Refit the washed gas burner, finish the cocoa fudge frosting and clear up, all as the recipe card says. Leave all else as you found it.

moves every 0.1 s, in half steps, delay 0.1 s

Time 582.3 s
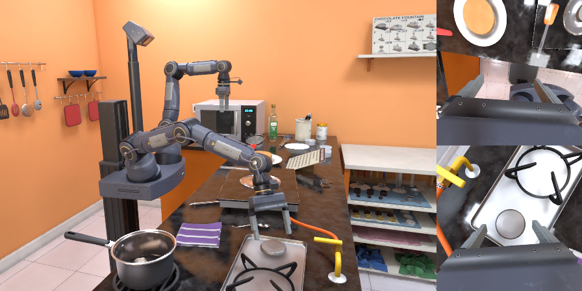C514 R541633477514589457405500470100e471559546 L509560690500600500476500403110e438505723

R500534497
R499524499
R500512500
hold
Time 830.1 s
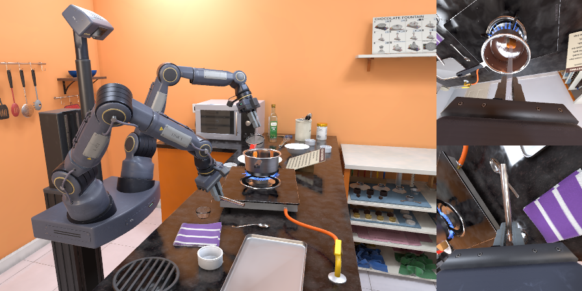C514 R499618524528591532441542431012e429525465 L542567603537588471563499577011e447507600

L505500423
L533500425
L559498438
L573498458
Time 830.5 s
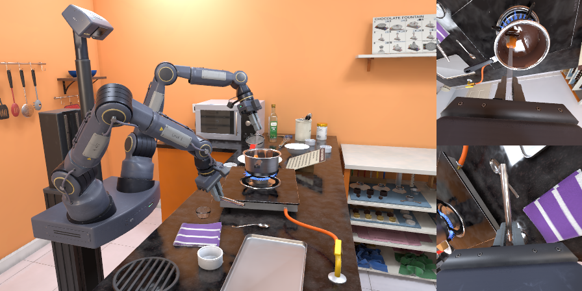C514 R500618524528591532441542431012e430525464 L545568588535589472564499577011e445506595

L579498488
L573498515
L543498547
L509498573
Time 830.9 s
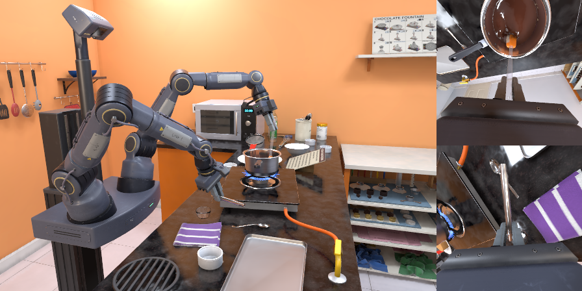C514 R500618524528591532441542431012e430525465 L561568586535589471564500577011e461516589

L474498582
L451498572e467476524
L432496551e447466520
L421496528e432462519
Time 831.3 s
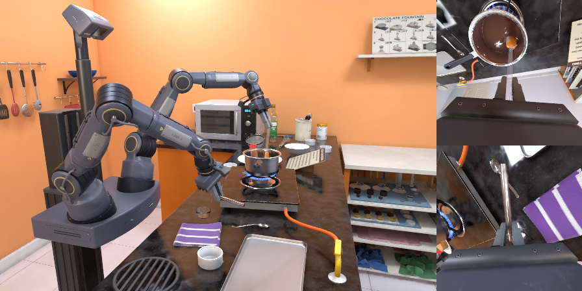C514 R499618524528591532441542431012e429525465 L555568602537588471564499577011e460514596

L418496498
L428498470
L462500441
L499500426
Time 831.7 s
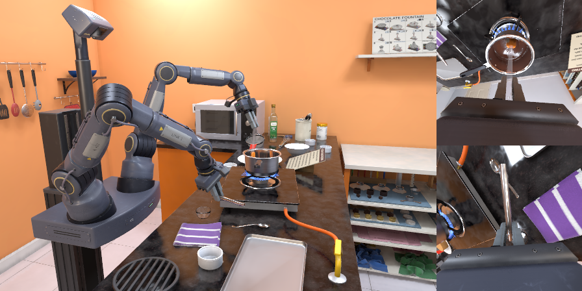C514 R499618524528591532441542431012e429525464 L540567600537588471564499577011e444506600

L537498436
L559498465
L549500515
L521498551
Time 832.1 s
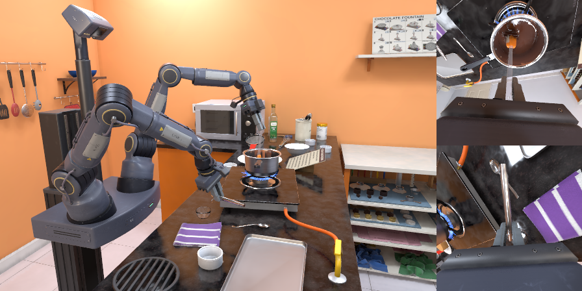C514 R500618524528591532441542431012e430525465 L549568590535589471564500577011e449508594

L476496559
L442496540
L446498488
L472498445
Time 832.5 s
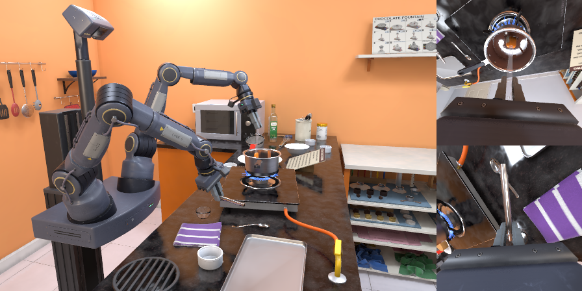C514 R499618524528591532441542431012e429525465 L543567599537588471563499577011e447507598

L512500427
L545500436
L570498456
L577498478
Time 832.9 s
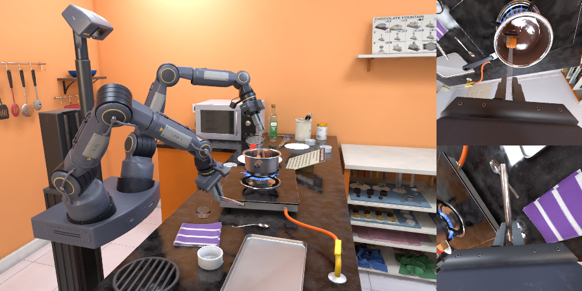C514 R500618524528591532441542431012e430525464 L548568586535589471564500577011e448508593

L569498514
L555498544
L520498567
L485498576
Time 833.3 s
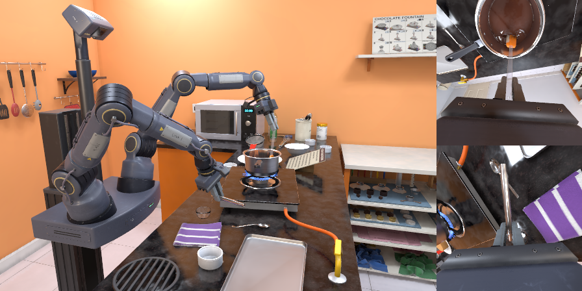C514 R500618524528591532441542431012e429525465 L562568590535589471564500577011e463517591

L454498574e469478526
L435496557e451468521
L418496534e433460520
L417498508
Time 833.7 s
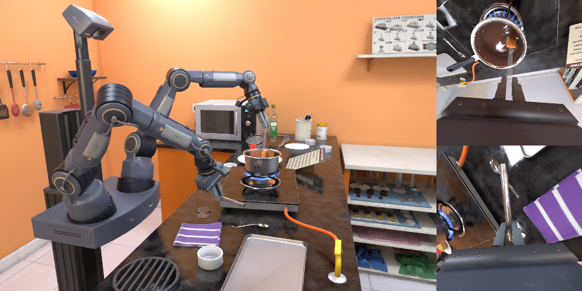C514 R500618524528591532441542431012e429525465 L552567604537588471563499577011e457513597

L429498474
L455498443
L492500425
L522498422
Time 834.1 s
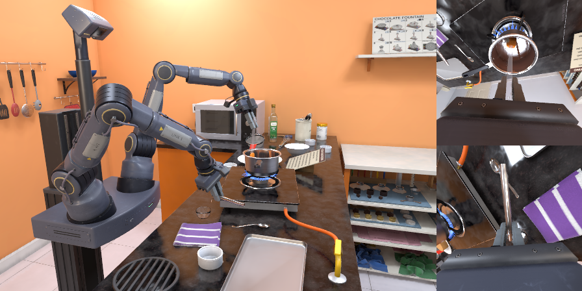C514 R499618524528591532441542431012e430525464 L540568597536589471564499577011e442506600

L549498434
L567498450
L580498478
L574498505
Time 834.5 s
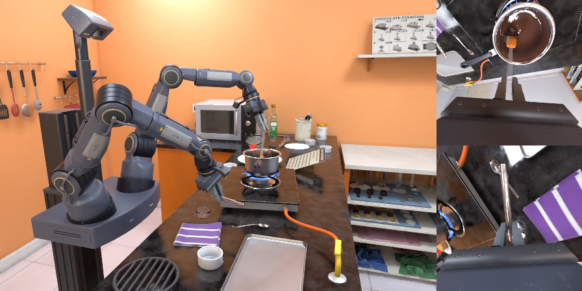C514 R500618524528591532441542431012e430525465 L552568584535589471564500577011e451509591

L540498539
L496496561
L453496555
L430496523
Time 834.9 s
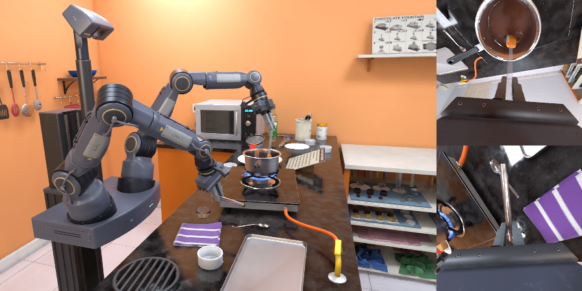C514 R500618524528591532441542431012e429525465 L558568593536589471564500577011e460515593

L444498479
L473500449
L503500446
L517500461
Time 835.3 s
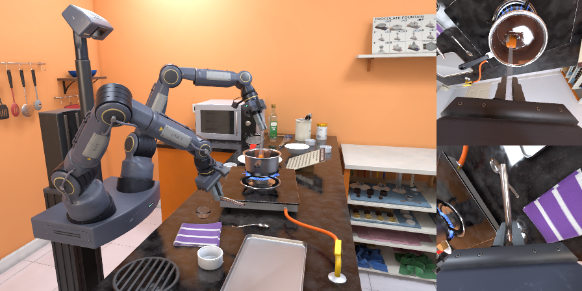C514 R499618524528591532441542431012e429525464 L549568588536589471564499577011e450509594

L515498481
L508498494
L501498499
hold
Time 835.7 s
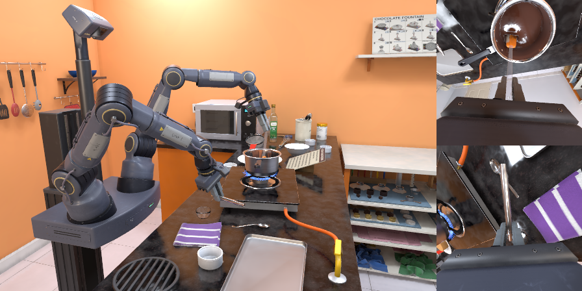C514 R500618524528591532441542431012e430525465 L552568584536589471564500577011e453510591

L499498499
hold
hold
hold
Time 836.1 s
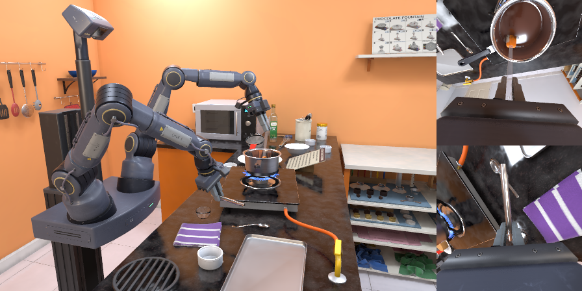C514 R500618524528591532441542431012e429525465 L552568584536589471564499577011e453510591

hold
hold
hold
L518498498
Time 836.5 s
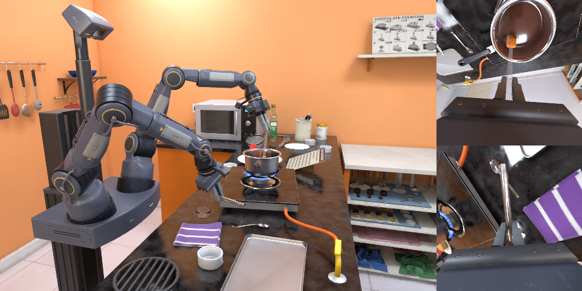C514 R500618524528591532441542431012e429525464 L552568584536589471564499577011e453510591

L540498501
L548500522
L541498550
L511498572
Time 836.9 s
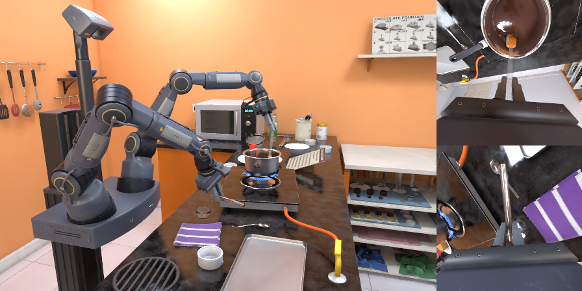C514 R500618524528591532441542431012e429525465 L560568587535589471564500577011e460515590

L480496579
L450496570e466476523
L430498553
L418498525
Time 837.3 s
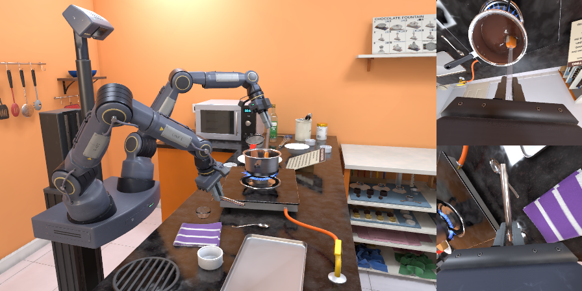C514 R500618524528591532441542431012e429525465 L555568602537588471564499577011e460514597

L414496503
L433498466
L464500438
L500500422
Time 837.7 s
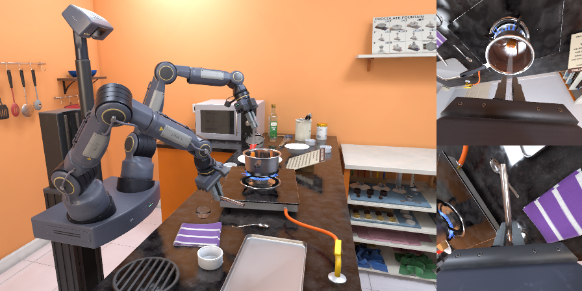C514 R499618524528591532441542431012e430525464 L540568600537588471564499577011e444506601

L529498424
L555498436
L570498456
L580498483
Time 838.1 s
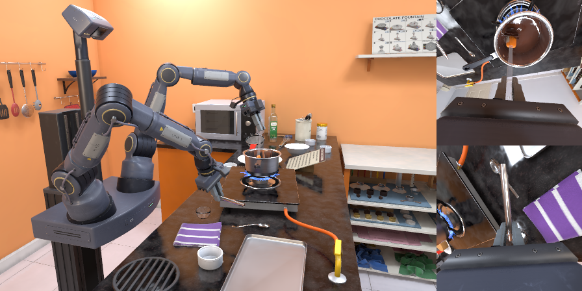C514 R500618524528591532441542431012e430525465 L548568586535589471564500577011e448508594

L578498509
L549498544
L513498572
L478498580
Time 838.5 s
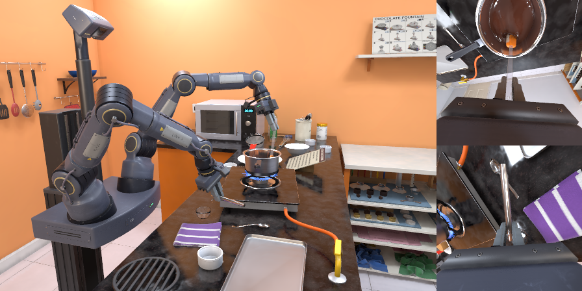C514 R500618524528591532441542431012e429525465 L562568590535589471564500577011e463517591

L452496567
L436496531
L433498493
L467498456
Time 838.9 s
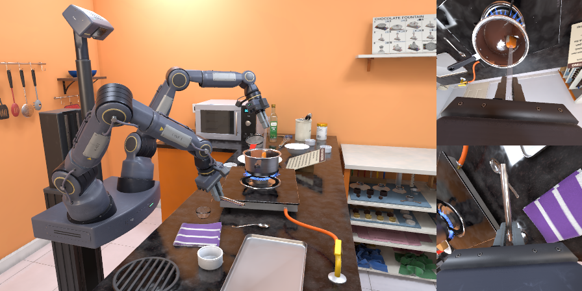C514 R500618524528591532441542431012e429525465 L552568601537588471564499577011e456512598

L513498444
L548500471
L553500513
L516498547
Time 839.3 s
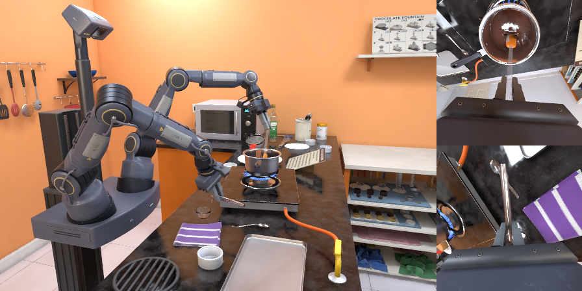C514 R500618524528591532441542431012e430525465 L556568593535589471564500577011e457512595

L473496562
L437496551e451470521
L422496526
L420498490
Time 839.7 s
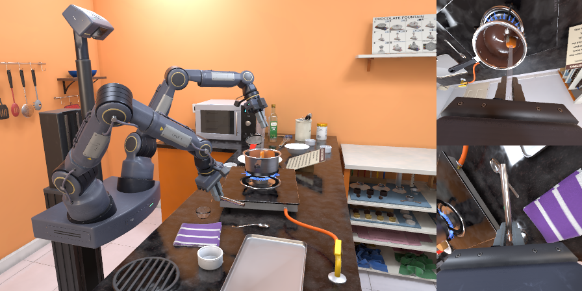C514 R499618524528591532441542431012e429525465 L550568604537588471563499577011e455511599

L436500461
L468500434
L506498425
L537498423
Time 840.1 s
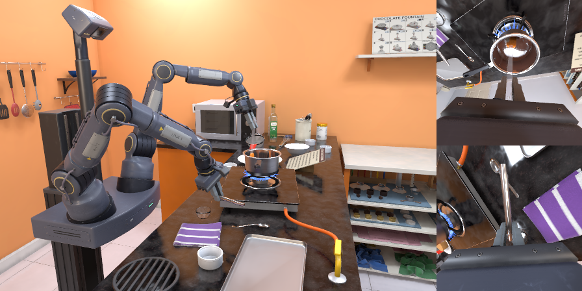C514 R499618524528591532441542431012e430525464 L540568595536589471564499577011e442505601

L558498436
L572498463
L579498488499500499500
L566498522
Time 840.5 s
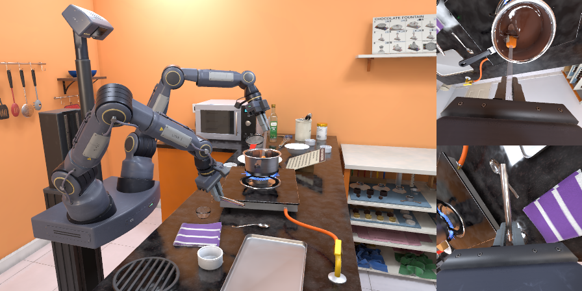C514 R500618524528591532441542431012e430525465 L554568584535589471564500577011e453510592

L545498552
L509498573
L477496579
L447496571
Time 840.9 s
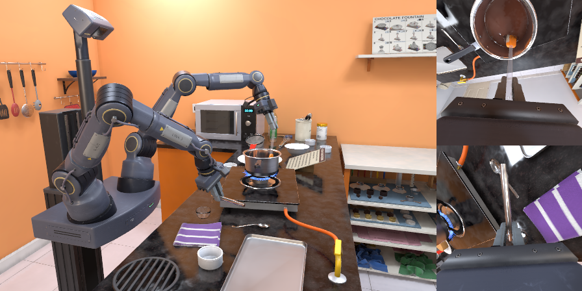C514 R500618524528591532441542431012e429525465 L561568595536588470564500577011e463517594

L430498550
L418496525
L415498501
L436498466e438472503
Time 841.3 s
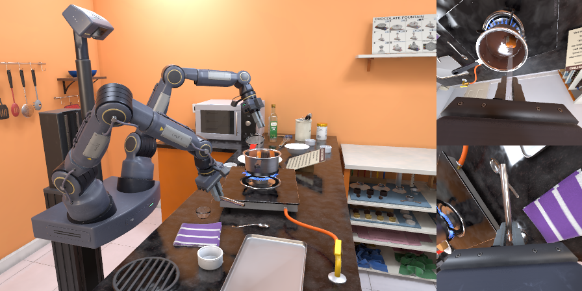C514 R500618524528591532441542431012e429525464 L546567604537588471564499577011e451509601

L472498439
L515498433
L549500452
L557500497
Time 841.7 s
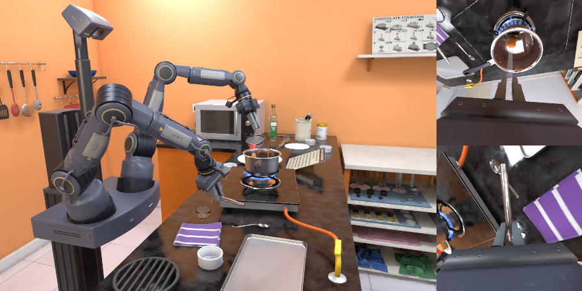C514 R499618524528591532441542431012e430525465 L544567593536589471564500577011e444506600

L540498539
L499496561
L457496553
L436496514
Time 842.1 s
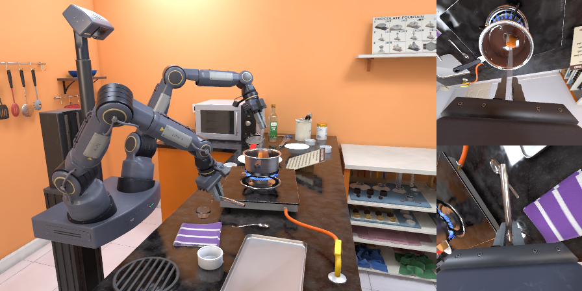C514 R500618524528591532441542431012e430525465 L549568601536589471564500577011e452510599

L442498472
L473500438
L511498426
L542498427
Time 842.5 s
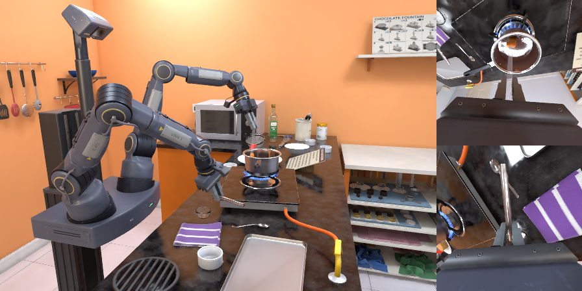C514 R499618524528591532441542431012e430525465 L541568594536589471564500577011e442505602

L561498442
L572498468
L577498492
L562500527
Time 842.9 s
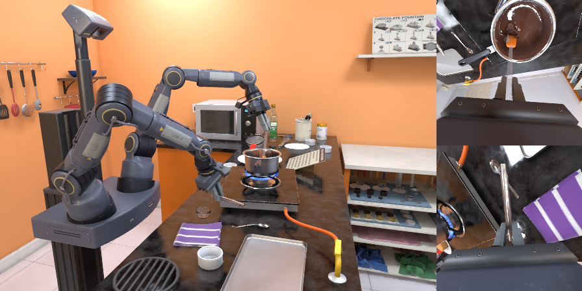C514 R500618524528591532441542431012e430525465 L554568584535589471564500577011e454510593

L538498556
L502496575
L471496576
L444496565
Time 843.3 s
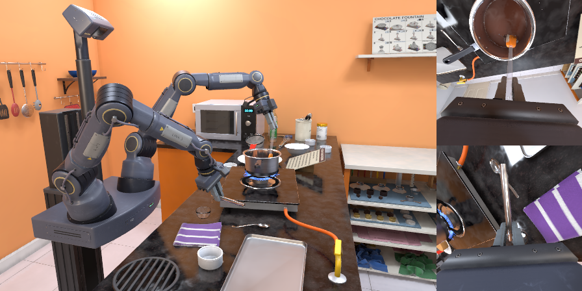C514 R500618524528591532441542431012e429525465 L561568596536589471564500577011e463516595

L427496547
L416498521
L416498497
L439498461e441474503
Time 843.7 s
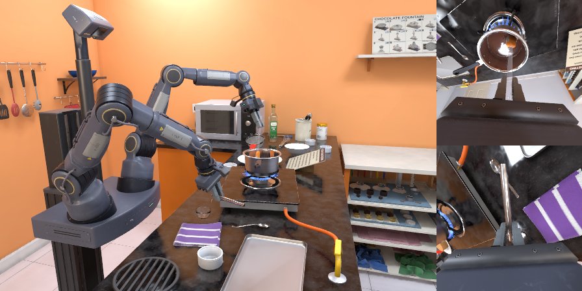C514 R500618524528591532441542431012e430525464 L545568604536588470564500577011e450509602

L473498432e472488483
L505500423
L525500434
L532498453
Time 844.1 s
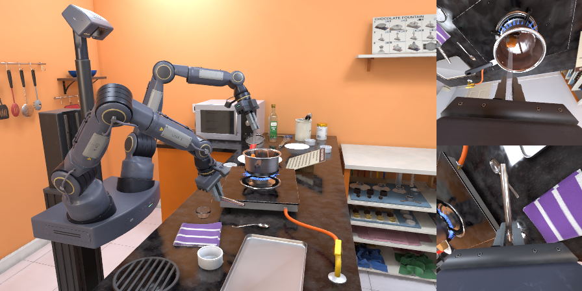C514 R500618524528591532441542431012e430525464 L542568591536589471564500577011e443505600

L528498469
L518498484
L510498492
hold
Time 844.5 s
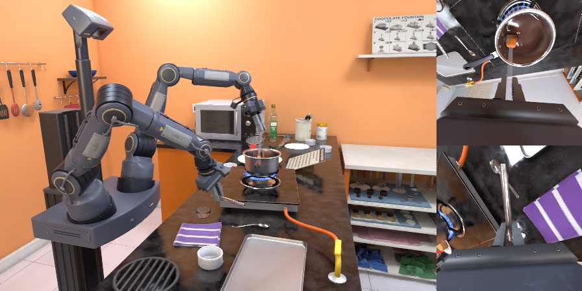C514 R500618524528591532441542431012e430525465 L547568585536589471564500577011e448508595

hold
hold
hold
hold
